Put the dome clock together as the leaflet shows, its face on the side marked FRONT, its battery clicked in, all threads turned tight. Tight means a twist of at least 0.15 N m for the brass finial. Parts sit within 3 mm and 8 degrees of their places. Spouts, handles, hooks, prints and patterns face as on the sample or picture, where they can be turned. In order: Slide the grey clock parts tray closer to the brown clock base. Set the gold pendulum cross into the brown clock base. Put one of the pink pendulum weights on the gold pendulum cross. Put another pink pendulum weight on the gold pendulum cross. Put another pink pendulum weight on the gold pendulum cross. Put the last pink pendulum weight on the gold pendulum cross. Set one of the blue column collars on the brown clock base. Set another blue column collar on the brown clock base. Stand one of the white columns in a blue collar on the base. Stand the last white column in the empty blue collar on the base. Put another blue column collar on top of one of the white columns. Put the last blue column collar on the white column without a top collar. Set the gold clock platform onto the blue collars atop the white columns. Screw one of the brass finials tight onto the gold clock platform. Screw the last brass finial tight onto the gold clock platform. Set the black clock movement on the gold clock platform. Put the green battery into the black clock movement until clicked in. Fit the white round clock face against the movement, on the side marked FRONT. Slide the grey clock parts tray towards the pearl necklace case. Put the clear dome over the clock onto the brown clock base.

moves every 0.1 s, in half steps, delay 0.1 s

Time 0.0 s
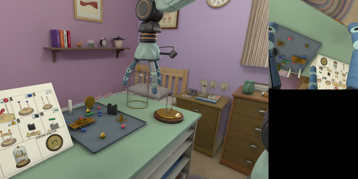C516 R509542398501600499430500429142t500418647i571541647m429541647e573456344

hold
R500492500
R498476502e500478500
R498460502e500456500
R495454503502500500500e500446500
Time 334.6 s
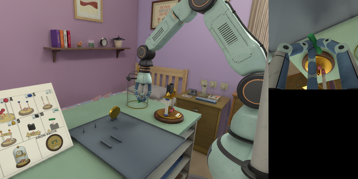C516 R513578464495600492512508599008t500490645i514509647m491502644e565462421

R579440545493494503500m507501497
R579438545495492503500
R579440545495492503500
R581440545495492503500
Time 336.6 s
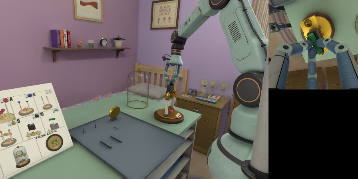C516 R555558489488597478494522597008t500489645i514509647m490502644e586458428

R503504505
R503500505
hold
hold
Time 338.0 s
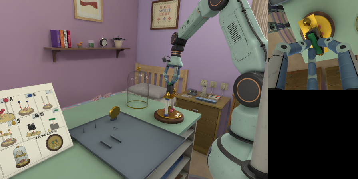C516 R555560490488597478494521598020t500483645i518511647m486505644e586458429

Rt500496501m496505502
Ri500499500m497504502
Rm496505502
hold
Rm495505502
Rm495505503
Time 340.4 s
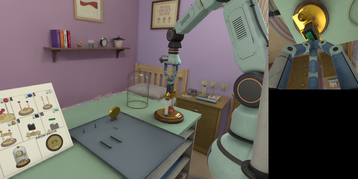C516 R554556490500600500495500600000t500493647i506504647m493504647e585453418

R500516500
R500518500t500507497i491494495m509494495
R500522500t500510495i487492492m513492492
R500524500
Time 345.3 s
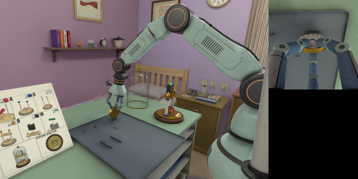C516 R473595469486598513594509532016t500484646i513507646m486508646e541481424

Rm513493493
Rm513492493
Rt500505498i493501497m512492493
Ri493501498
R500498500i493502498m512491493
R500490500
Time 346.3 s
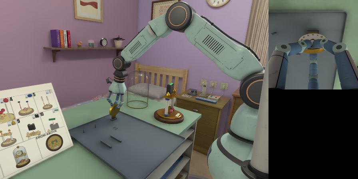C516 R473592469486598513594510532010t500487645i509503644m486508646e543480423

hold
hold
hold
R500486500500496498500i493504497m512490493
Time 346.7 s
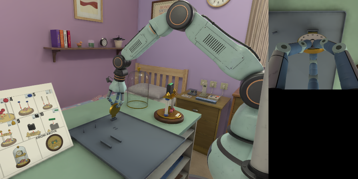C516 R473591469486598513594509532010t500487645i509503644m486509646e543479423

R500470500500490498500
R500454500503482496500i493498496m513492493
R500444500504474493500
R500432500504468491500
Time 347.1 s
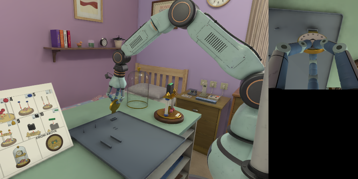C516 R473583469487598513591507541010t500487644i509503643m485508647e545476422

R502430500504464491500
R502428500504464493500i493500497
R504428499504464493500
R504426501502464490500i493501497
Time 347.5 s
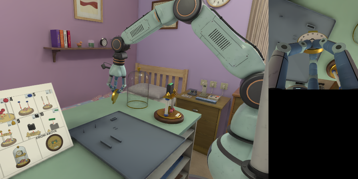C516 R474566469490599512574499567009t500488644i509501643m485508647e549470418

R504428501502464490500
R506430501502464492500
R506428501502464492500
R508426502502464490500
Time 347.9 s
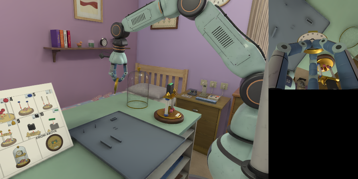C516 R475552469493599511556495583009t500488644i509501643m485508647e551468417

R508430502502464490500
R510430502502464492500i493502497
R512428500502464492500
R516430501502464492500
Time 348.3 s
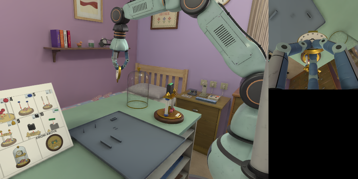C516 R477534469496599511527490596009t500488644i509502643m485508647e554466416

R518430504500464492500
R522430504500464492500
R524432505500464492500
R532436505500464492500
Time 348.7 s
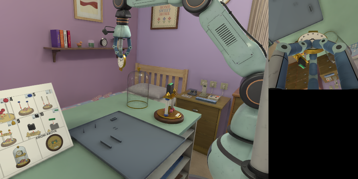C516 R481520470498599510502490599009t500488644i509502643m485508647e555465416

R540442506500464492500
R549454508500464492500
R559468510500464492500i492502497
R565482511500464492500
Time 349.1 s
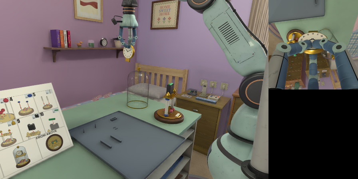C516 R491509472501599510474491596009t500488644i509502643m485508647e559462415

R571492513498464489500
R571498513498462489500i492503498
R571500513498464491500
R571500513498464491500i492503497
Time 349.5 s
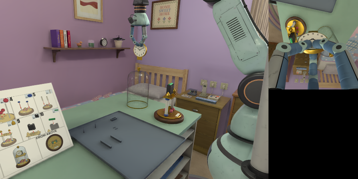C516 R506507474505599509448494585009t500488644i509502643m485508647e568456413

R571500513498464491500m513491493
R571500513498464491500
R571500513498464491500
R573500513496462491500
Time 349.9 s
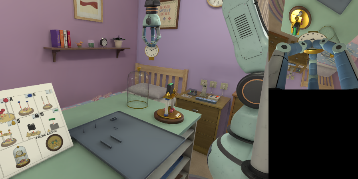C516 R522507477508599509426499568009t500488644i508502643m485508647e577452409

R571500513495464493500
R569500512495464493500
R571502513496464491500
R567514512496464491500
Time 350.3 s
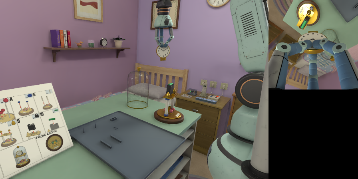C516 R538507480510599508411505545009t500488644i508502643m485508647e584449406

R563526511496462491500
R555538509495464493500m514492492
R547550508495464493500
R537558508495464493500
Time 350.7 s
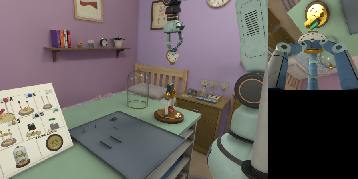C516 R551514482513599507402511518009t500488644i508502643m485508647e589447403

R529564506496464491500
R522568504496464491500
R516572503493464493500
R511572504493464493500i492503497
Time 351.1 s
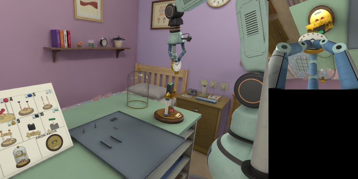C516 R557529483517598507402517490009t500488644i508502643m485508647e589447404

R507568504493464493500
R504566501493466494500
R502560500495470495500
R500546500497476495500
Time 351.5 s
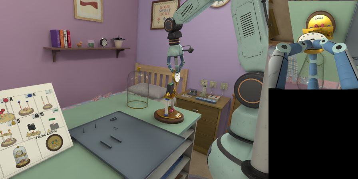C516 R559545484520598507410521461009t500488644i508502643m485508647e586449409

R500530500496484497500
R500514500
R500504500
R500500500500500500500
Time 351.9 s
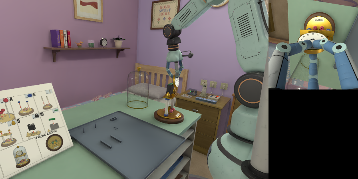C516 R559550484520598507414521454009t500488644i508502643m485508647e585450411

hold
R500502500
R494516501504498503500
R487528501505496503500
R485530503
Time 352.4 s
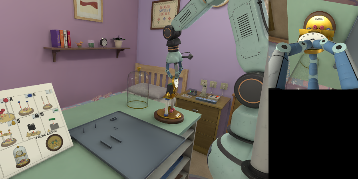C516 R558552484519598508414521454009t500488644i508502643m485508647e585450411

R487526505
R490516500
R495506495501500504500
R511500494498500518500i492504497
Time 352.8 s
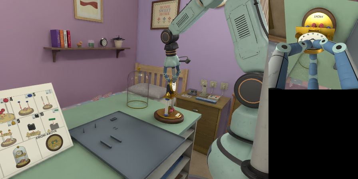C516 R556557484519598509414521453009t500488644i508502643m485508647e583451413

R527500499496500530500t500503499
R530502504495500532500
R524504505496500528500
R514508503499500516500
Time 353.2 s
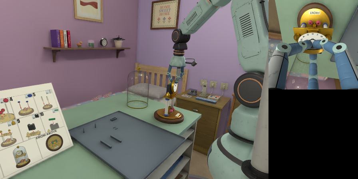C516 R560557484498600507412502453009t500488644i508503643m485509647e588449410

R506510501
hold
hold
hold
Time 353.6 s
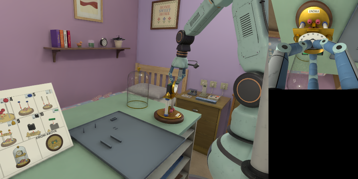C516 R561559484494600507412498453009t500488644i508503643m485509647e590449411

R500502500
Rt500502499i495501498m511494494
Rt500501499i498501499m504498498
Rt500499500i501501500m499500500
Rt500498500m499500500
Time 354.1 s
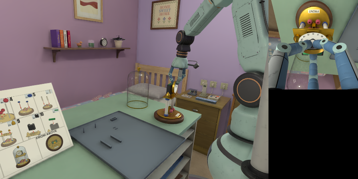C516 R561559484494600507412498453010t500488644i509503643m484509647e590449411

Rt500499500i501501500
Rt500497500i503502500m499501499
Rt500494501i507505502m496503500
Rt500492501i509507502m495503499
Rt500494502i507506503m498501500
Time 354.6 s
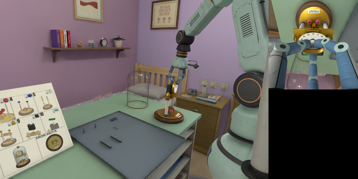C516 R561559484494600507412498453017t500484645i512505643m482510647e590449411

Rt500496501
Ri502502501
hold
Ri501501500
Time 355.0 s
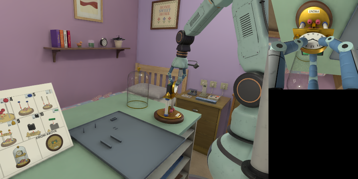C516 R561559484494600507412498453028t500478646i519510646m480512647e590449411

hold
hold
R500484498
R501468496
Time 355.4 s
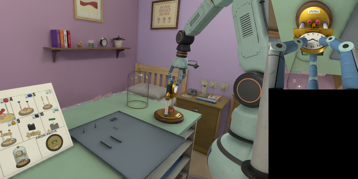C516 R561559484494600507412498453029t500478646i520511646m480512647e590449411

R498460491500496498500
R493464482498494498500t500504500i496498500m504497500
R488482461496490497500
R484504439497486495500m504497500
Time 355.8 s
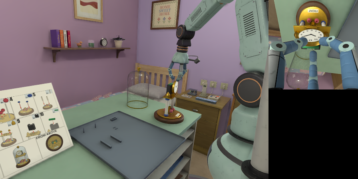C516 R561551482495600506413499451028t500478646i519511646m481511647e591448406

R480522420497482495500t500504500i496498500m505498500
R479532412495480495500t500504500i496498500m505498500
R480538410495480495500i496498500m505498500
R478542408493478494500t500504500i496498500m505497499
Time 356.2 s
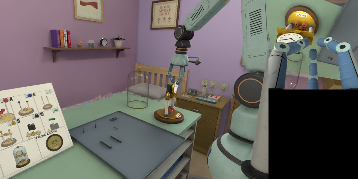C516 R557555466498600503420500440017t500484646i514509646m486508647e593446398

R478540408493478494500t500504500i496497500m505497499
R480536408495480495500t500504500i496497500m504497500
R481534406493480496500t500504500i496497500m504498500
R479532406493478496500t500504500i496498500m504498500
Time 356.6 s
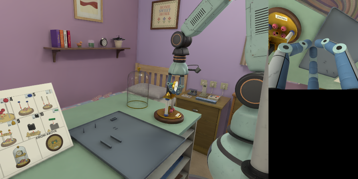C516 R552563446502600500430502428006t500488646i510506647m491505646e593445394

R479530406493478496500t500504500i496498500m504498500
R479528406493480496500t500504500i495498500
R479524404493480496500t500505500
R477522401491478496500t500504498i494497496m506496496
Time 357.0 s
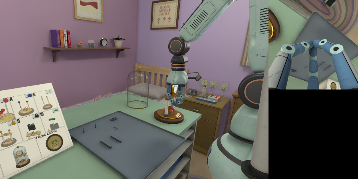C516 R547571422507600496445500417000t500492647i507504648m493504648e593445391

R477520403490478498500t500505498i493496496m508495496
R477524403490480498500
R478534408490480498500t500505498
R479546414491480496500
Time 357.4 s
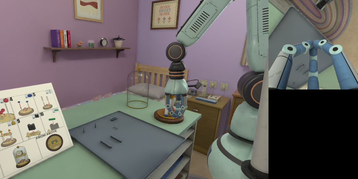C516 R543575403510599493457498410000t500493647i507504648m494504648e589445391

R480564427490480498500i493496496
R483578441490480498500
R489584463490482498500
R493582482492484500500
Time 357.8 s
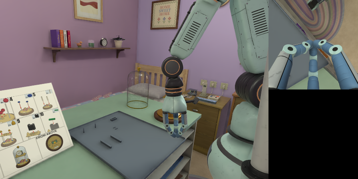C516 R539591386515598488473493404000t500493647i507504648m494504648e566452391

R497564495496490501500m507496496
R500542500
R500520500t500504497
Rm507497496
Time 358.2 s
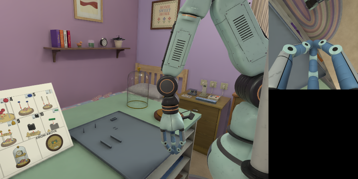C516 R539603384516598486479490403000t500493647i507504648m494504648e555458393

hold
R500500500i494496496m506497496
R500502500
R500512500
R500522500m506497497
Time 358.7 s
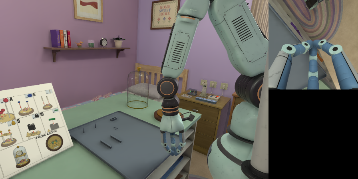C516 R539603384516598486479490403000t500492647i507503647m494503647e555458393

R500528500t500504498
R500528500
R500526500
R498522502
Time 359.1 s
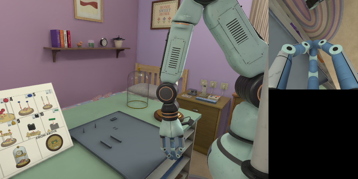C516 R539609384516598486479490403000t500492647i507503647m494503647e549462394

R495512505
R488504510
R485500513
R485500515
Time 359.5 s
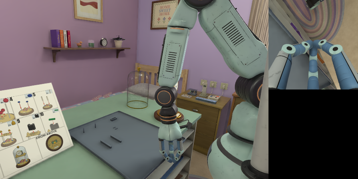C516 R537612386515598486479490403000t500492647i507503647m494503647e546465395

R480500518i495496497m505497497
R473500523502500502500
R465500530503500505500t500508496i488493493m510493493
R461500533505500505500t500513493i482490488m516489488
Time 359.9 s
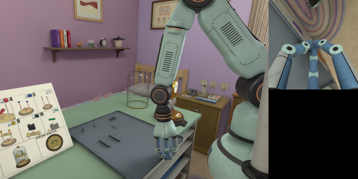C516 R532612390515598487479490403000t500493646i507503647m495504647e546466398

R460502535505500505500t500514492i481489487m517489487
R460502535505500505500t500513493m517489488
R458500534505500505500t500513493
R458500534505500505500
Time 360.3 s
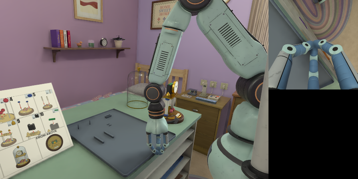C516 R524612397511599490480493402000t500494646i506503647m496504646e545467400

R460502537503500505500t500513493i481490487m518488488
R460502537503500505500
R458502536505500505500
R460502535505500505500
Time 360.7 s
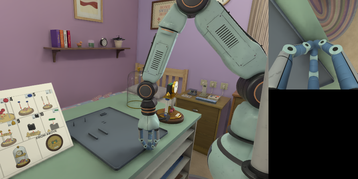C516 R517612404509599492480494402000t500494646i506503647m496504647e544468403

R460502535505500505500
R458502534505500505500
R458500536505500505500
R460500537505500505500
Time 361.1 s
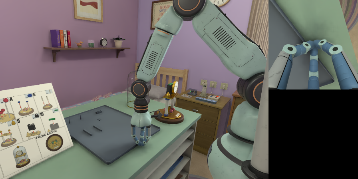C516 R507612413505600496480497402000t500494646i507503647m496504647e542471406

R460502535505500505500
R461502533505500505500
R468502526503500505500
R478500520
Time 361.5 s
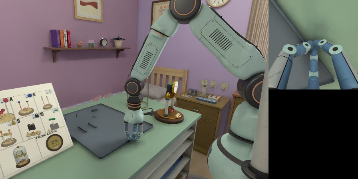C516 R499612419502600499480499402000t500494646i507503647m496504647e540473407

R487500512502500502500
hold
hold
hold
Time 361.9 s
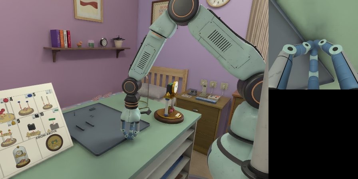C516 R496612422500600500480500402000t500494646i507503647m496504647e540474408

R505486497t500509495i485492491m513491491
R507468497500502500500t500507497i488494494m510493494
R508446510502510500500t500500498i495498496m503497496
R506432530504518503500t500487500i508506499m490505499
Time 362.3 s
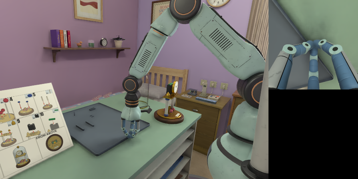C516 R497607422500600500478500402000t500493647i507503648m495504647e544470407

R508430553504524503500t500482500i517511499m481510499
R508432571504528503500t500480501i518511500m481510500
R508438581504528503500
R509442586503526505500t500494500
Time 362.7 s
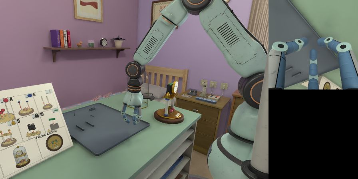C516 R498594432498600503463502407029t500477647i519511646m481511646e552464408

R508444589503526505500i502501500
R508448589505528505500
R508450589505528505500
R508450589503526505500
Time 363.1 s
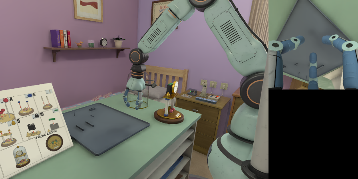C516 R501580454495600506442502418042t500471647i525514646m475514646e560461414

R510450590503526505500
R510450592503528505500
R510450592503528505500
R510450590503528505500
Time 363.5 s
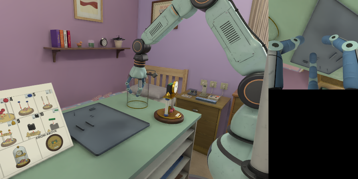C516 R503569474493599509427501432042t500471647i525514646m475514646e564461419

R508450589505528507500
R508450589505528507500
R510450590503526507500
R510450592503526507500
